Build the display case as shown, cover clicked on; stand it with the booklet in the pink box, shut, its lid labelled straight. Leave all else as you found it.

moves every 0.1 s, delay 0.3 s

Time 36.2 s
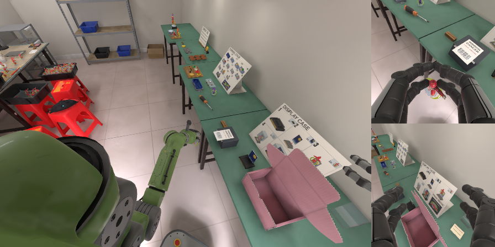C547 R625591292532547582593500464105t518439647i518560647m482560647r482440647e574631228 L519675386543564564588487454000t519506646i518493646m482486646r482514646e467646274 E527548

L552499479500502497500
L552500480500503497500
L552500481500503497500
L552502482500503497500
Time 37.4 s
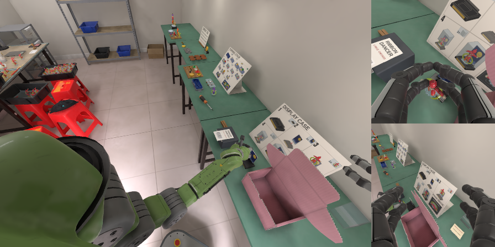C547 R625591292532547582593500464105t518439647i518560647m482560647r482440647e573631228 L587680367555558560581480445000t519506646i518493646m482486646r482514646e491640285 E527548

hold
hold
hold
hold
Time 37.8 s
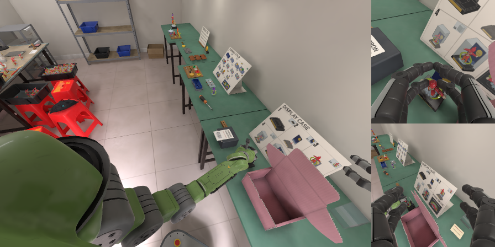C547 R625591292532547582593500464105t518439647i518560647m482560647r482440647e573631228 L592685367556558560581479445000t519506646i518493646m482486646r482514646e494639286 E527548

hold
L498499501
hold
hold
L498499500
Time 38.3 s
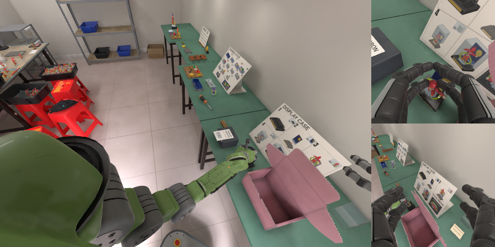C547 R625591292532547582593500464105t518439647i518560647m482560647r482440647e573631228 L592685367556558560581479445000t519506646i518493646m482486646r482514646e494639286 E527548

hold
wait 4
L499499499501501500500
L499499499501502499500
L500499498501503499500
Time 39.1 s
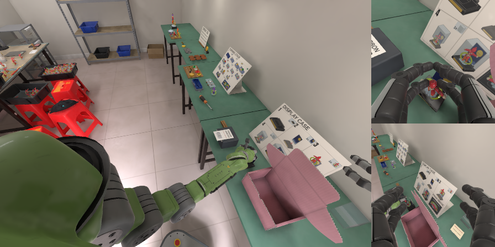C547 R625591292532547582593500464105t518439647i518560647m482560647r482440647e573631228 L591685367556558560581479445000t519506646i518493646m482486646r482514646e494639286 E527548

L500500498501505499500
L500500498501505500500
L499500498501504500500
L499500498500503499500
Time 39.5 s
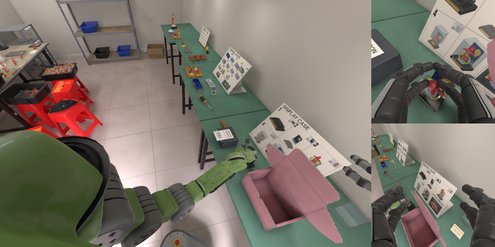C547 R625591292532547582593500464105t518439647i518560647m482560647r482440647e573631228 L592685367559556558578479441000t519506646i518493646m482486646r482514646e493640286 E527548

L498502499
L498502500
L497501501
L496500501
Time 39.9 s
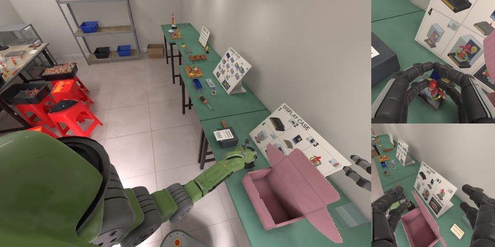C547 R625591292532547582593500464105t518439647i518560647m482560647r482440647e573631228 L592686366562556555575479437000t519506646i518493646m482486646r482514646e492640286 E527548

L496500501
L496500501
L496500501
L498499500501500501500
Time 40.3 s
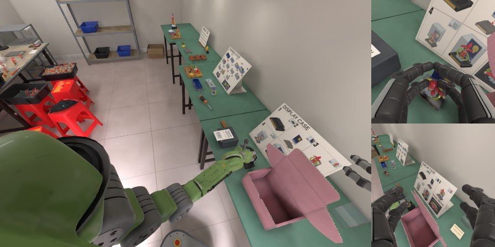C547 R625591292532547582593500464105t518439647i518560647m482560647r482440647e573631228 L591687367562556555575479437000t519506646i518493646m482486646r482514646e491640286 E527548

L500499499502500503500
L502499498503500505500
L503500497503500506500
L504500497503500506500
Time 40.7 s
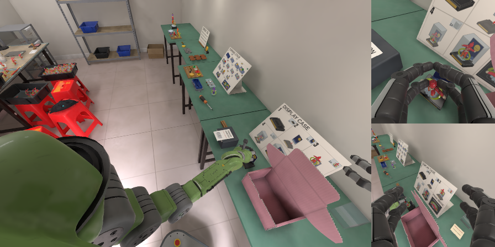C547 R625591292532547582593500464105t518439647i518560647m482560647r482440647e573631228 L591687367561557556576482437000t519506646i518493646m482486646r482514646e491640286 E527548

L504501497504500506500
L504500496503500506500
L503500497502500504500
L502500498502500502500
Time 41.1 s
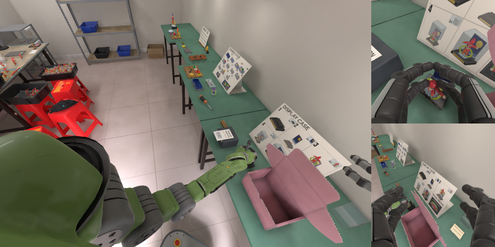C547 R625591292532547582593500464105t518439647i518560647m482560647r482440647e573631228 L593687366555559559577492436000t519506646i518493646m482486646r482514646e495639286 E527548

L501501498501500501500
L500501498
L500501499
hold
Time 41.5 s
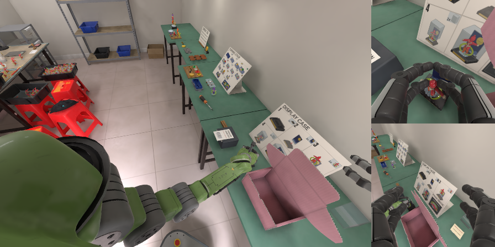C547 R625591292532547583593500464105t518439647i518560647m482560647r482440647e573631229 L594688365553560561577497436000t519506646i518493646m482486646r482514646e497638287 E527548

hold
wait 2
L498500500
L498499500498500497500
L499499500496500495500
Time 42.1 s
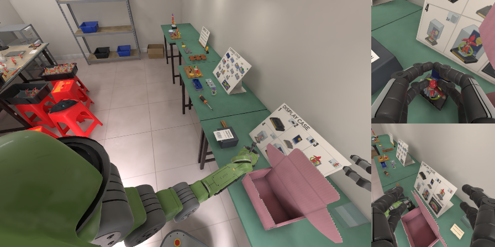C547 R625591292532547583593500464105t518439647i518560647m482560647r482440647e573631229 L595688365553560561577497436000t519506646i518493646m482486646r482515647e497638287 E527548

hold
hold
hold
hold
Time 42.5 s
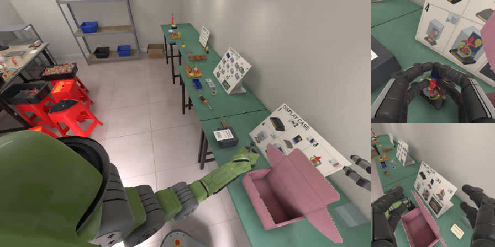C547 R625591292532547582593500464105t518439647i518560647m482560647r482440647e573631228 L595688365555560558577491436000t519506646i518493646m482486646r482514647e496638287 E527548

hold
L499500499
L498500498
L498501498
L499502499
L499503499
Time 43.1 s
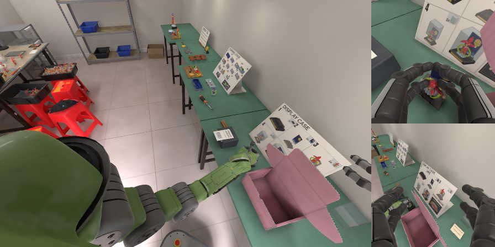C547 R625591292532547582593500464105t518439647i518560647m482560647r482440647e573631228 L594688365555560558577491436000t519506646i518493646m482486646r482514647e496638286 E527548

L499503499
L499503500
L500500501500500499500i500504499m500504499r500496499
Li500504498
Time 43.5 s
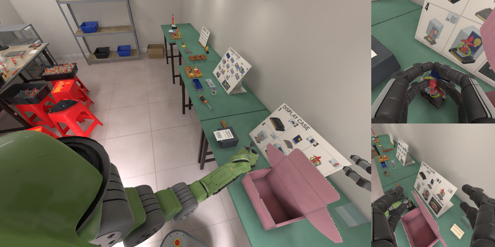C547 R625591292532547583593500464105t518439647i518560647m482560647r482440647e573631229 L594689365555560558577492436000t519506646i518493646m482487646r482514646e496638287 E527548

hold
Li500504498r500497499
hold
hold
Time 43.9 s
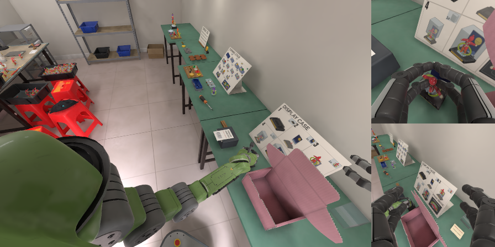C547 R625591292532547582593500464105t518439647i518560647m482560647r482440647e573631228 L594689365555559558577491436000t519506646i518493646m482488646r482512646e496638286 E527548

L499497500500499500500
L498496500499498499500
L498496499498497499500
L498498500498497499500
L498499500497496498500
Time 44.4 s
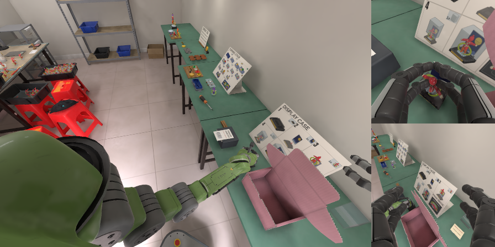C547 R625591292532547582593500464105t518439647i518560647m482560647r482440647e573631228 L594689365555560559577491437000t519506646i518493646m482488646r482512646e496638286 E527548

L498499500497495498500
L498498500497495498500
L497499500496495498500
L497499500496495498500
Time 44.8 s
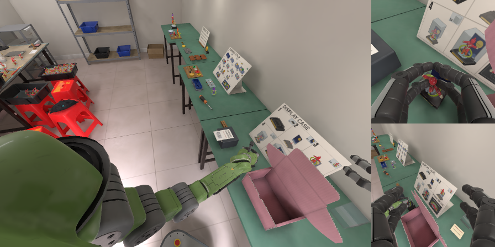C547 R625591292532547582593500464105t518439647i518560647m482560647r482440647e573631228 L594688365553561559580487442000t519506646i518493646m482488646r482512646e496638286 E527548

L498499500497495498500
L498499500498496499500
L498499500498496499500
L498499500498497499500
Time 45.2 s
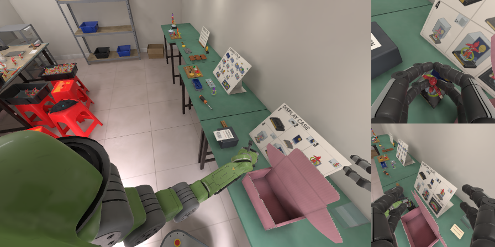C547 R625591292532547582593500464105t518439647i518560647m482560647r482440647e573631228 L593688365550562560584481449000t519506646i518493646m482488646r482512646e497638287 E527548

L498500500498497499500
L498499500
hold
hold
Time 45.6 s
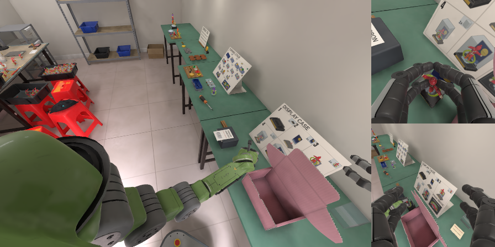C547 R625591292532547582593500464105t518439647i518560647m482560647r482440647e573631228 L593688365548563561586478454000t519506646i518493646m482488646r482512646e498637287 E527548

hold
L499500500
L499501500
L498502500
L497501500
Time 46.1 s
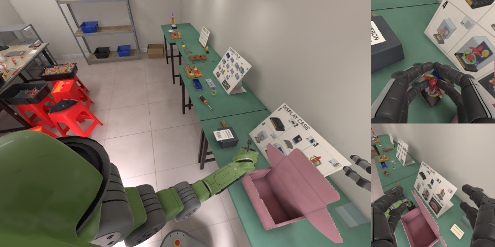C547 R625591292532547582593500464105t518439647i518560647m482560647r482440647e573631228 L593688365548564561587478455000t519506646i518493646m482488646r482512646e498637287 E527548

L497500500
L497500501
L497500501
hold
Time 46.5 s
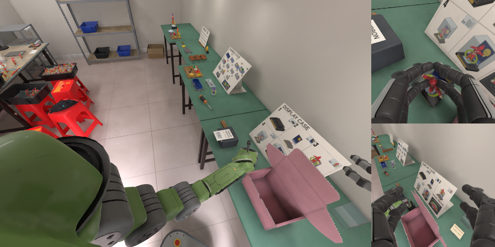C547 R625591292532547582593500464105t518439647i518560647m482560647r482440647e573631228 L592689365548564561587478455000t519506646i518493646m482488646r482512646e498637287 E527548

L499499499501500501500
L500499498502500503500
L502499498502500505500
L503499498502500505500
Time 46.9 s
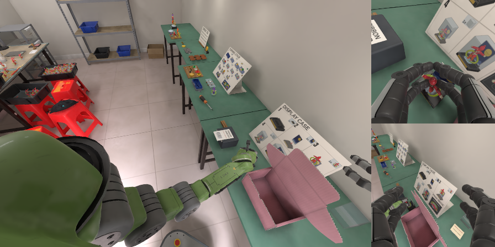C547 R625591292532547582593500464105t518439647i518560647m482560647r482440647e573631228 L592689366547564561587479455000t519506646i518493646m482488646r482512646e498637287 E527548

L503499497503500505500i500503499
L503500497503500504500
L502500498502500503500
hold
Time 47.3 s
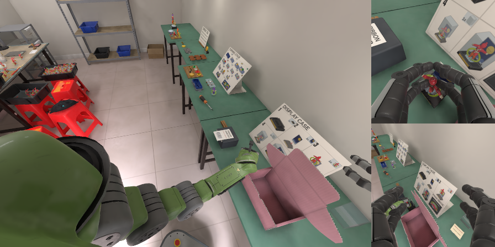C547 R625591292532547582593500464105t518439647i518560647m482560647r482440647e573631228 L594689365542565564588488454000t519506646i518493646m482488646r482512646e501636287 E527548

hold
hold
Li500504499
hold
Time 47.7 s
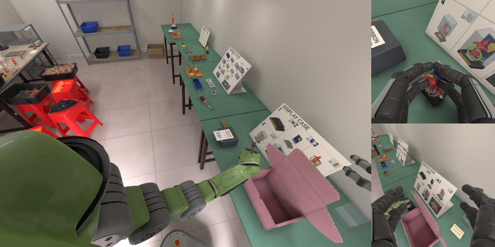C547 R625591292532547582593500464105t518439647i518560647m482560647r482440647e573631228 L594690365541565564588490454000t519506646i518493646m482488646r482512646e502635287 E527548

Li500504498
hold
hold
Lt500502499i500499499m500501499r500500499
Lt500509500i500492500m500495500r500505500
Lt500514501i500487501m500492501r500508501
Lt500512501i500487501m500492501r500508501
Lr500505501
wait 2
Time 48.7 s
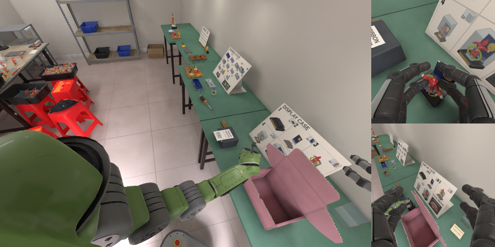C547 R625591292532547582593500464105t518439647i518560647m482560647r482440647e573631228 L594690365541565564588490454020t519519647i518483646m482481647r482519646e502635287 E527548

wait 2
E492500
E472499
E441497
E408496
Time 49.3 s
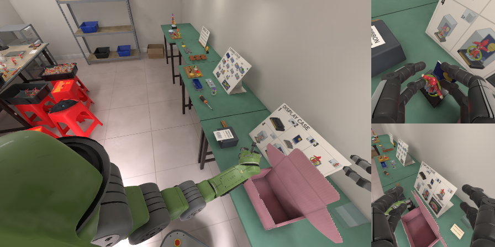C547 R624591293531547583594500465105t518439647i518560647m482560647r482440647e573631229 L593690365540565565589490455026t519521647i518479647m482479647r482521647e502635287 E527548

E380494
E362494
E356493
E362494
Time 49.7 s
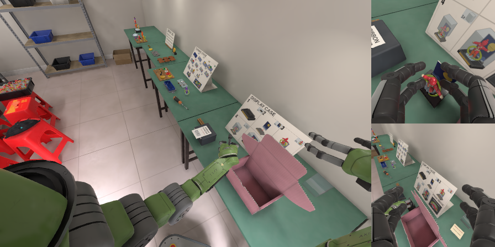C546 R598591329503547588600500497105t518439647i518560647m482560647r482440647e570631252 L545690388517565574598490486026t519521647i518479647m482479647r482521647e484635284 E508547

E381495
E410496
E446498
hold
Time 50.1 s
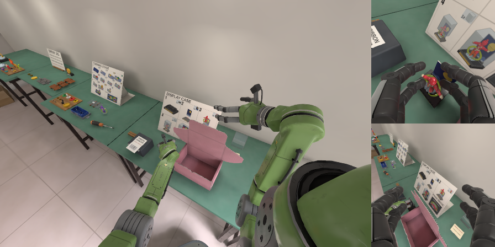C545 R526592366453547574584500554105t518439647i518560647m482560647r482440647e547631287 L450691385473565571589490544026t519521647i518479647m482479647r482521647e457636265 E474545

hold
hold
hold
hold
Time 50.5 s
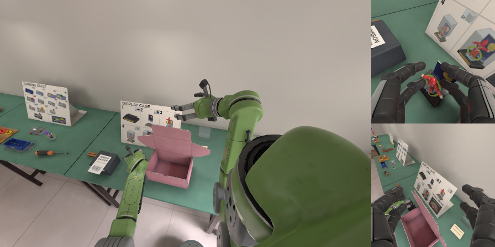C544 R501592368440547564573500568105t518439647i518560647m482560647r482440647e536631294 L422691372460565565580490559026t519521647i518479647m482479647r482521647e452636256 E463545

hold
R503506504499502500500 L501490497t500503500i500498500m500498500r500503500
R507514511497505500500 L502480494t500508500i500492500m500492500r500508500
R512522519495508499500 L498472487t500513500i500487500m500487500r500513500
R515530525494511499500 L492467479499500499500t500516500i500483500m500483500r500517500
R517535528493513499500 L485464471498501499500t500513500i500486500m500486500r500514500
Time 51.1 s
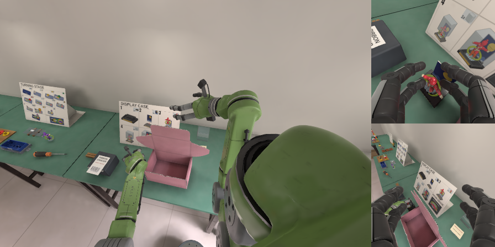C544 R502594370441548565574501567105t518439647i518560647m482560647r482440647e536632294 L422688372460565565580490560028t519522647i518478647m482478647r482522647e452637254 E463545

R518537528492513499500 L479464464498502498500e493509473
R518538528492514499500 L476466460498502497500i500496500e492509472
R517539528492514499500 L475468459498502496500e493505475
R517539527492514498500 L474468458498502496500e493502477
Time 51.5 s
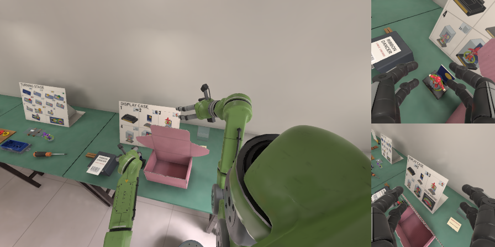C544 R510610384454557568585507552105t518439647i518560647m482560647r482440647e535636294 L417672360462567564581489558064t519540647i518460647m482460647r482540647e451640243 E463545

R518540527492515498500 L474469457498503496500e493500479
R518541526492515498500 L474470457499503496500e494499480
R516542526492515498500 L474471457499503497500e494498483
R515543525492515498500 L474472456499503498500e495498484
